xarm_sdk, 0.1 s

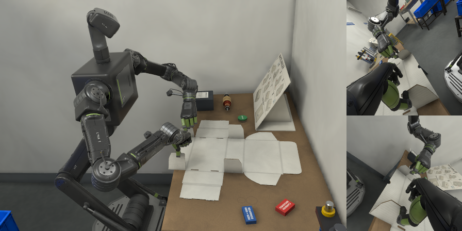R 339 -90 72, 8 14 -99, 3 99 14, 24, tips 15 21 105, 16 77 108, 6 43 75, -10 40 66, -21 39 60. L 340 83 72, 7 -14 -99, -1 99 -14, 24, tips 16 -21 105, 16 -77 108, 6 -44 75, -10 -40 66, -21 -39 60. Base. Camera 627 -1203 884, -23 85 -48, 97 20 -11
right.set_servo_cartesian([338.8, -90.1, 72.4, 171.8, 4.0, 177.8])
right.set_gripper_position(213)
right.move_thumb(15.1, 21.0, 105.1)
right.move_index(16.0, 76.7, 108.1)
right.move_middle(6.2, 43.4, 74.6)
right.move_ring(-9.8, 40.3, 66.0)
right.move_little(-21.4, 39.0, 59.7)
left.set_servo_cartesian([340.4, 82.8, 71.9, -171.9, 3.8, -178.7])
left.set_gripper_position(214)
left.move_thumb(15.7, -21.2, 105.1)
left.move_index(16.0, -76.8, 107.8)
left.move_middle(6.0, -43.9, 74.8)
left.move_ring(-9.9, -40.3, 66.2)
left.move_little(-21.2, -39.3, 59.9)
base.move(0.0, 0.0, 0.0)

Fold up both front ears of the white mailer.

right.set_servo_cartesian([340.0, -82.0, 47.0, 171.8, 3.9, 177.8])
right.set_gripper_position(254)
right.move_thumb(16.1, 15.2, 106.3)
right.move_index(15.9, 76.6, 108.0)
right.move_middle(6.3, 43.3, 74.3)
right.move_ring(-9.9, 40.6, 65.8)
right.move_little(-21.2, 39.0, 59.8)
left.set_servo_cartesian([341.8, 74.1, 46.5, -171.8, 3.6, -178.7])
left.set_gripper_position(243)
left.move_thumb(15.6, -16.3, 106.2)
left.move_index(15.9, -76.6, 107.8)
left.move_middle(6.4, -43.3, 74.7)
left.move_ring(-9.9, -40.6, 66.1)
left.move_little(-21.0, -39.3, 60.0)
